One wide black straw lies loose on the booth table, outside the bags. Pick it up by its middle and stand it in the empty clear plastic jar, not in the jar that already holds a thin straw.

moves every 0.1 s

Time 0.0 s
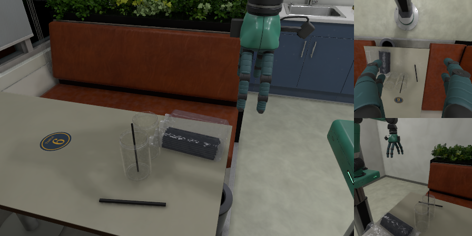C535 R540568369500600500481500402126t518426647i518574647m482574647r482426647e614495377

Rt500501500i500499500m500499500r500501500
R495503500t500512500i500488500m500488500r500512500
R488509501500500501500
R477518503500499502500t500510499i500490499m500490499r500510499
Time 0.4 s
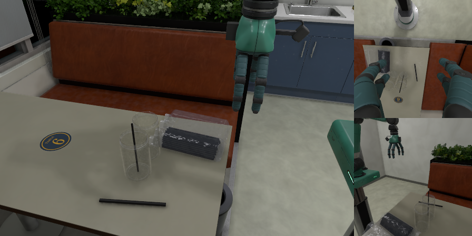C535 R537570370499600500481500402109t518437647i518562647m482562647r482438647e612496377

R466526504501499503500t500506499i500490499m500490499r500510499
R460531504501499503500t500506500i500489500m500489500r500511500
R458534504501499504500t500506500i500488500m500488500r500512500
R459534505500498504500t500506500i500488500m500488500r500512500
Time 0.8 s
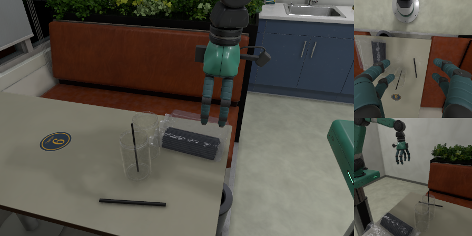C535 R521583371495600501482500402088t518445646i518549647m482549647r482451647e599501376

R460534505500498504500t500507500i500488500m500488500r500512500
R459535504501499504500t500508500i500488500m500488500r500512500
R460535504501499504500t500509500i500488500m500488500r500512500
R460536504501499504500t500509500i500488500m500488500r500512500
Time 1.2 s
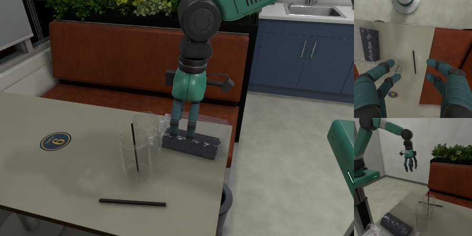C535 R504597373490600502484500401064t518455646i518535647m482535647r482465647e583510376

R462536504500499504500t500509500i500495500m500495500r500505500
R462537504500499504500t500512500i500495500m500495500r500505500
R463537504500499504500t500512500
R464538504501499504500t500503500i500492499m500492499r500508499
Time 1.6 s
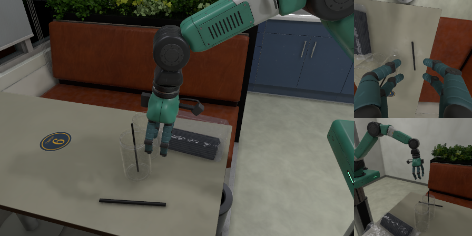C535 R488612375486599502486500401044t518469647i518529647m482529647r482471647e569522377

R465540504501499504500t500513497i500476493m500476493r500524493
R466542503501499504500t500506499i500492498m500492498r500508498
R467542503500498504500t500501501i500507502m500507502r500493502
R469543504500498504500
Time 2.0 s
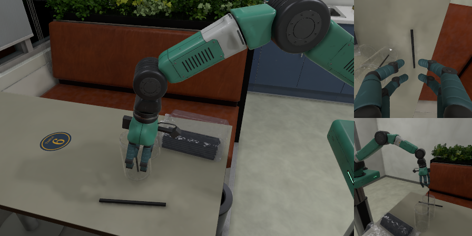C535 R474629377481598502488500401032t518474646i518522646m482522646r482478646e557537377

R471545504500499504500t500497501i500509502m500509502r500491502
R473546503501499505500
R477548502501498505500
R482548501500498505500
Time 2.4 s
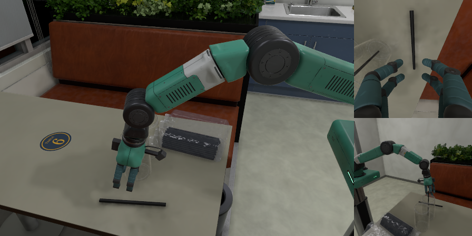C535 R464649378476597503490500400039t518472647i518528647m482528647r482472647e549554378

R487545501500499505500
R493535501500499504500
R497523500
R499512500
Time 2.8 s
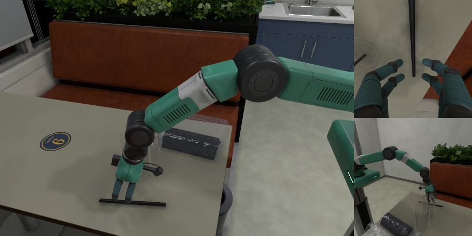C535 R461661378472596502491500400040t518472647i518528647m482528647r482472647e545564378

R500505500500500501500
hold
hold
hold
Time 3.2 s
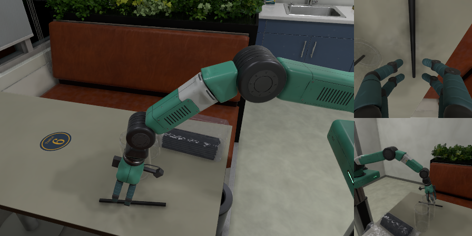C535 R461662378471596502491500400040t518472647i518528647m482528647r482472647e545564378

R499507499t500505500i500495500m500495500r500505500
R499513499
R500518499t500505500i500495500m500495500r500505500
R500517499t500505500i500495500m500495500r500505500
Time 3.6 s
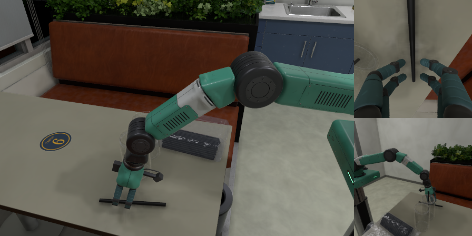C535 R461667378471596502491500400029t518477647i518523647m482523647r482477647e544568378

R500514499t500501500i500498500m500498500r500502500
R499508500t500505498i500493498m500493498r500507498
Rt500501500i500499500m500499500r500501500
Rt500504499i500495499m500495499r500505499
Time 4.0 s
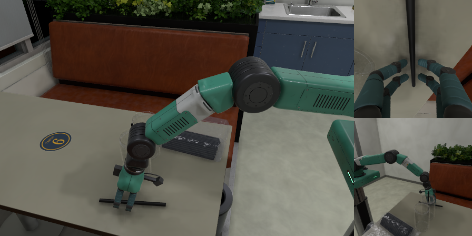C535 R461670378471596502491500400021t518481646i518518646m482518646r482482646e543571378

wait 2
Rt500502500i500498499m500498499r500502499
Rt500502501i500498501m500498501r500502501
Rt500502501
Rt500503501i500498501m500498501r500502501
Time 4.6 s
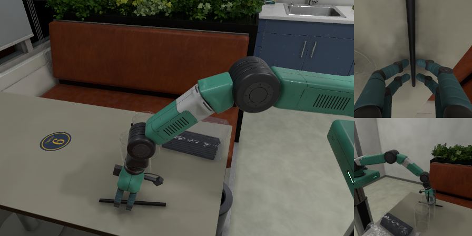C535 R461670378471596502491500400013t518485646i518514646m482514646r482486646e543571378

Rt500504500i500496500m500496500r500504500
Rt500502500i500499500m500499500r500501500
Rt500503499i500495499m500495499r500505499
hold
